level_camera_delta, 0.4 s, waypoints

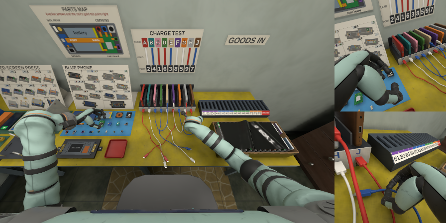R 176 623 405, -18 91 38, 91 0 42, 0, tips 15 32 91, 16 44 92, 5 37 56. L -285 429 279, 57 82 3, 5 0 -100, 14, tips 14 -21 91, 14 -58 91, 6 -37 62. Base. Head 0 49. Camera 1442, 0 79 62, 100 0 0

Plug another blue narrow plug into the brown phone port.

R506486490500500500501t500506498i501495497m500501497 L500499500500500500501t499501500i500500500m500500500 B500500500
